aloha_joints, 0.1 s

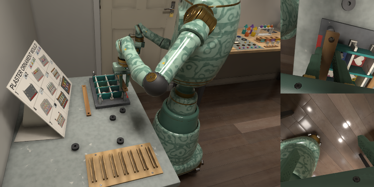R joints 7 5 22 103 134 135 109, 356 -384 -9, 0 0 -100, 0 -100 0, 110. L joints 40 49 -55 124 99 -123 40, 351 221 101, -1 0 -100, 90 43 0, 21. Torso joints 375. Base. Camera 201 1098 679, 6 -82 -58, -99 -13 8
[0.694, 0.852, -0.957, 2.167, 1.728, -2.147, 0.689, 0.19, 0.125, 0.089, 0.382, 1.791, 2.336, 2.356, 1.897, 1.00, 0.375, 0.000, 0.000, 0.000]

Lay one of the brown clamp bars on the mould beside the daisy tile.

[0.687, 0.854, -0.953, 2.167, 1.721, -2.141, 0.682, 0.00, 0.125, 0.089, 0.383, 1.790, 2.336, 2.355, 1.897, 1.00, 0.375, 0.000, 0.000, 0.000]
